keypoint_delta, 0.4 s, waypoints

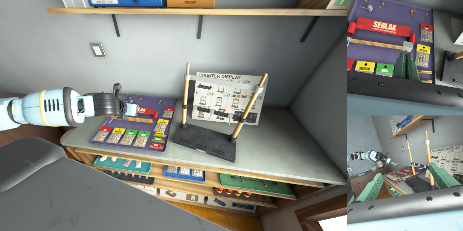R 458 291 94, -70 -18 69, 70 1 71, 101. L -197 396 479, 16 69 71, 98 0 -22, 3. Base. Head 21 42. Camera 584, 0 67 74, 100 0 0

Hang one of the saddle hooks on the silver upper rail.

R500500500 L620433460503501498512501498 B500500500
